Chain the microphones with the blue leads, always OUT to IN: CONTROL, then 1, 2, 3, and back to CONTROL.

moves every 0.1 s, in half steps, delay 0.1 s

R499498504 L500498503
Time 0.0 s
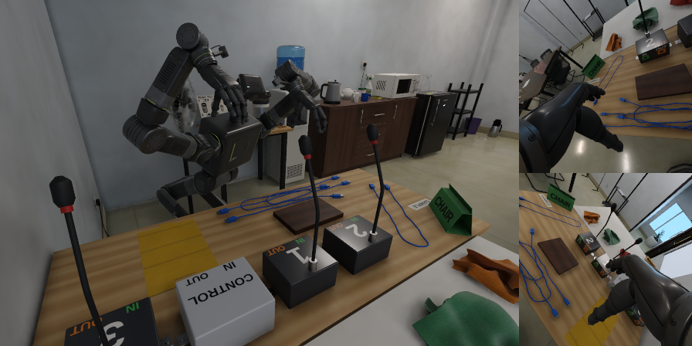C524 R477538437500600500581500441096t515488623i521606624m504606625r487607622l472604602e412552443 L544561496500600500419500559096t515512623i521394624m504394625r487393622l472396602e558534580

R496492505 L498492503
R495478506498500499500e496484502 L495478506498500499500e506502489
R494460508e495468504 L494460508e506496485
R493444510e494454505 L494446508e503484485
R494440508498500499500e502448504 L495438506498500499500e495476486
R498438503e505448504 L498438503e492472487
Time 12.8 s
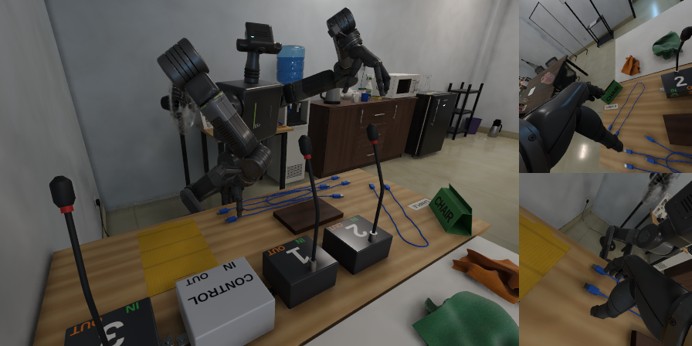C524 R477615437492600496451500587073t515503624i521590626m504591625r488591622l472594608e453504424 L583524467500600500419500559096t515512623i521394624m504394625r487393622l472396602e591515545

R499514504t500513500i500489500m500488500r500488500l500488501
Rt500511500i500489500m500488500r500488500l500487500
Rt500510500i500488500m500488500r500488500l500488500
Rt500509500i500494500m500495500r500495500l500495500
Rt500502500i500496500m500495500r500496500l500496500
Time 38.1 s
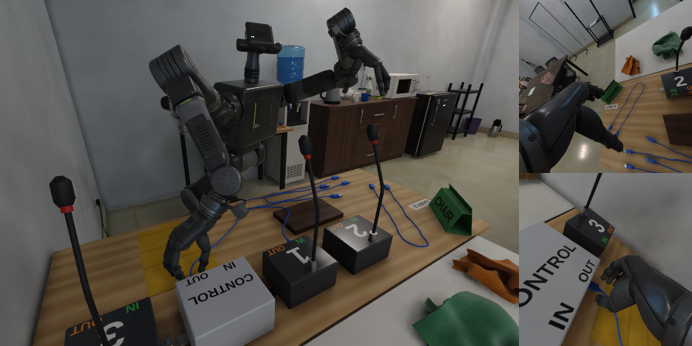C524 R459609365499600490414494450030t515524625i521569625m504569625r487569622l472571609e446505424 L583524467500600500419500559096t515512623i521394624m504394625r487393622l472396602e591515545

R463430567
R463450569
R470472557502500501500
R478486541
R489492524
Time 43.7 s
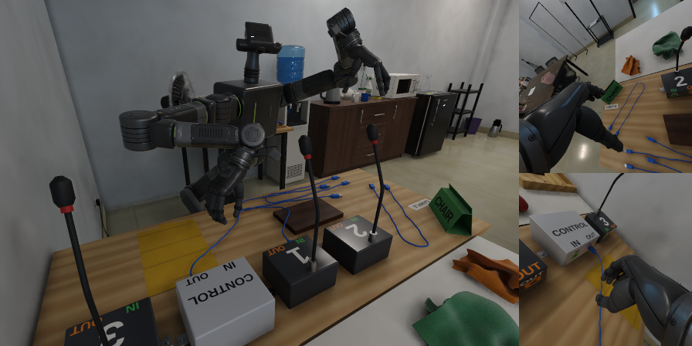C524 R481597399501600491432494427029t515525624i521569625m504569625r487569622l472571609e418545424 L583524468500600500419500559096t515512623i521394624m504394625r487393622l472396602e591515545

R598502579501470498500e590494460
R596500580501472498500e598484463
R593500581503470499500e604480469
R591502582503472499500e610480476
R592502585503470499500e622472485
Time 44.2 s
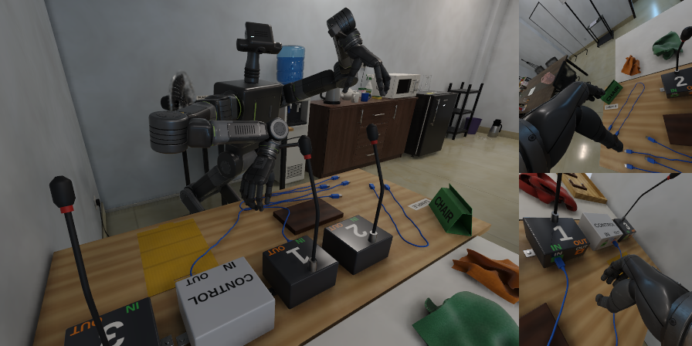C524 R506598420504600493453496412029t515525624i521569625m504569625r487569622l472571609e446542414 L583524468500600500419500559096t515512623i521394624m504394625r487393622l472396602e591515545

R594504585503470499500e628454491
R592504585501470498500e633442504
R588504583501472498500e632432519
R587502585501472498500e632446531
R587504587503472499500e623470537
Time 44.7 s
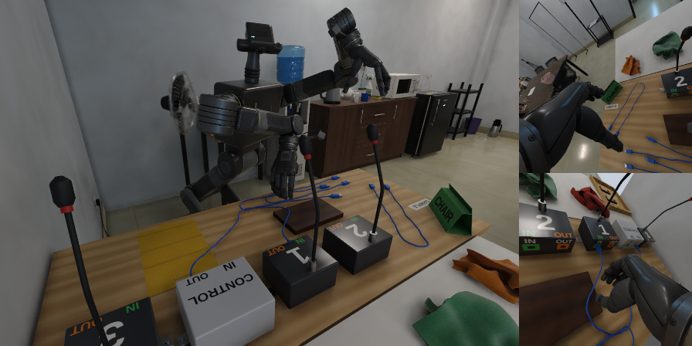C524 R526600438507600494473496404029t515525624i521569625m504569625r487569622l472571609e472533414 L583524467500600500419500559096t515512623i521394624m504394625r487393622l472396602e591515545

R586508589503472499500e615494540
R587508587503470499500e604498542
R586508589503470499500e601506550
R586508589503470499500e596508556
R583510590501472498500
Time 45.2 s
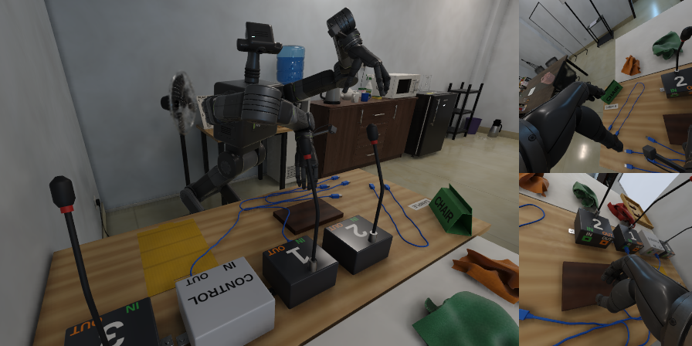C524 R549602460508600498499498400029t515525624i521569625m504569625r487569622l472571609e504529427 L583524468500600500419500559096t515512623i521394624m504394625r487393622l472396602e591515545

R586512589501470498500
R583514590501470498500
R582516587502472501500
R583518590503472499500
R583520590503470499500
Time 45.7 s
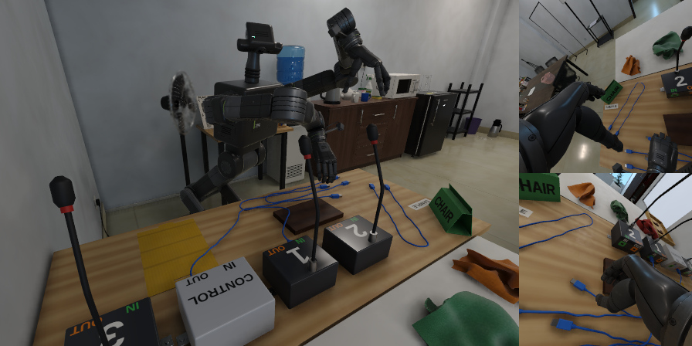C524 R567606479508600500520499402029t515525624i521569625m504569625r487569622l472571609e520532439 L583524468500600500419500559096t515512623i521394624m504394625r487393622l472396602e591515545

R580524587501470498500
R577528583501472498500e545556560
R569532576501474498500e534582550
R559534563503478499500e522592538
R547532546501482498500e514580531
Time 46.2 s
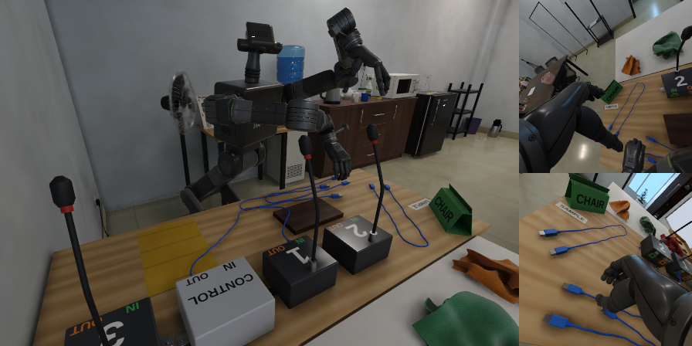C524 R586613499507600503542500409029t515525624i521569625m504569625r487569622l472571609e532542455 L583524468500600500419500559096t515512623i521394624m504394625r487393622l472396602e591515545

R532528529501488498500e505566521
R515518517501492498500e501544509
R504508506e497522501
R499502502
hold
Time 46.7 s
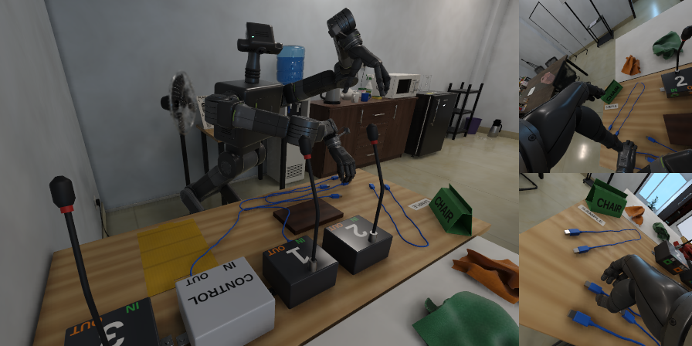C524 R592618505507600504549500413029t515525624i521569625m504569625r487569622l472571609e534555460 L583524468500600500419500559096t515512623i521394624m504394625r487393622l472396602e591515545

hold
hold
hold
R496498499
R497498497
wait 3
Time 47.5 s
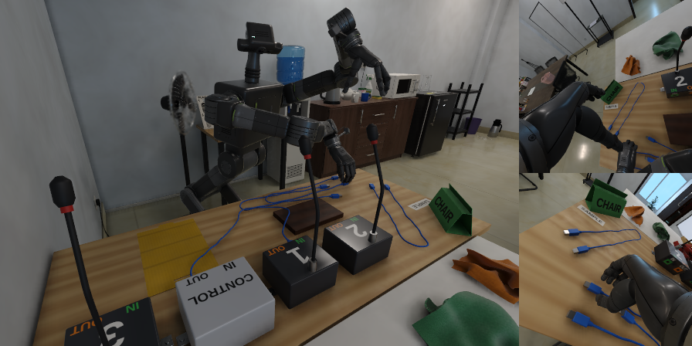C524 R592618505508600504549500413029t515525624i521569625m504569625r487569622l472571609e534555460 L583524468500600500419500559096t515512623i521394624m504394625r487393622l472396602e591515545

R497508501
R496516500e496524500
R496524500e493536502
R497522501t500502500i500498500m500497500r500497500l500497500e493536502
R497520501t500505500i500496500m500495500r500495500l500495500e495530502
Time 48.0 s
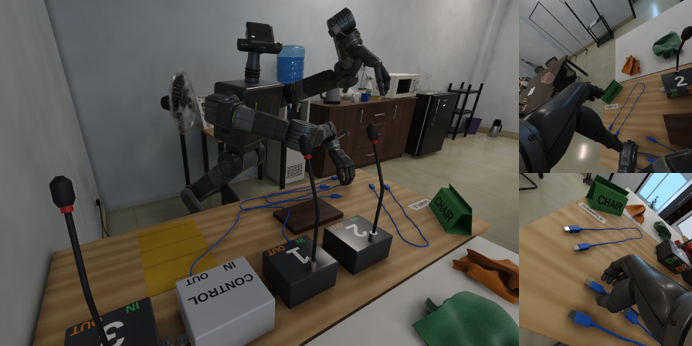C524 R592621505507600504549500413029t515525624i521569625m504569625r487569622l472571609e533559460 L583524468500600500419500559096t515512623i521394624m504394625r487393622l472396602e591515545

R497514501i500496500m500495500r500495500l500495500e495528502
Rt500504500i500496500m500495500r500495500l501495500e494524500
Rt500504500i500496500m500495500r500495500l501494500
Rt500504500i500495500m500495500r500495500l500495500
Rt500504500i500495500m500495500r500495500l500495500
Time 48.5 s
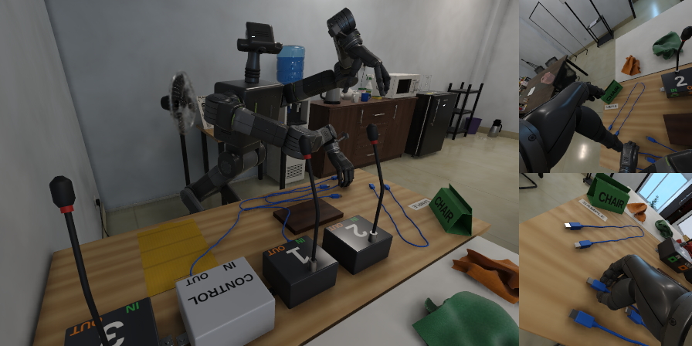C524 R591624505508600504549500413014t515532624i521562625m504560625r487560622l473561609e532565460 L583524468500600500419500559096t515512623i521394624m504394625r487393622l472396602e591515545

Rt500502500i500497500m500495500r500495500l500495500
Rt500499500i500501500m500495500r500495500l500495500
Rm500495500r500495500l500495500
Rt500503499i500498499m500500499r500497500l500498500
Rt501511497i500493498m500499499
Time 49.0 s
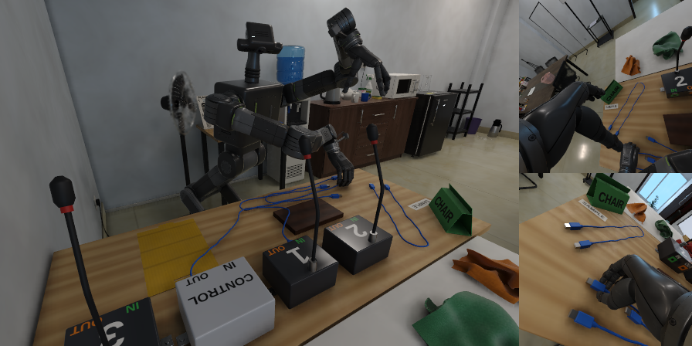C524 R591624505508600504549500413013t515530625i521561626m504555626r487553622l472554609e532565460 L583524468500600500419500559096t515512623i521394624m504394625r487393622l472396602e591515545

Rt501518494i500490497m500497498
Rt502522492i499489496m500495498
R498488499t502521493e498502499
R497468497500502500500
R491440486500510500500
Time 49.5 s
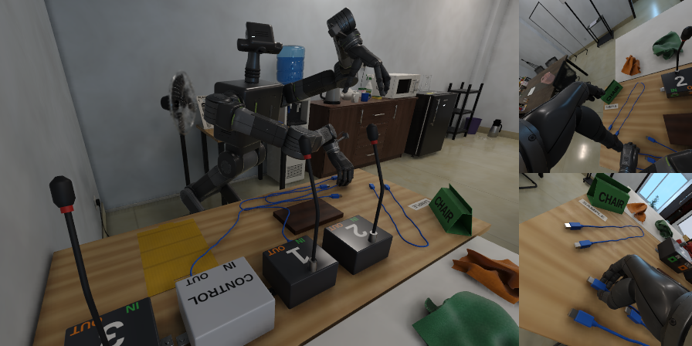C524 R591623505507600504549500413009t515534624i520560625m504556625r487553622l472554609e532565460 L583524468500600500419500559096t515512623i521394624m504394625r487393622l472396602e591515545

R478418468500518500500i500488496
R464410448500526500500e491450458
R450418429500530500500e481428443
R439432419500530500500e471410435
R432444409500530500500e458398430
